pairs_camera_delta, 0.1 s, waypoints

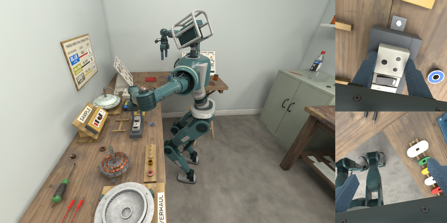R -31 -516 1452, 0 84 54, 28 -52 81, 110. L -215 42 1089, 1 85 53, 100 -4 5, 44. Base. Camera 675, 0 -84 -54

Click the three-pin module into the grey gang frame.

R: position x=-1 y=+0 z=+0 rotation rx=+0.0 ry=+0.0 rz=-0.1 | L: position x=+0 y=+12 z=+8 rotation rx=-0.3 ry=+0.6 rz=-0.7 grip=-11 | base forward=-1 left=+0 turn_left=+0.0
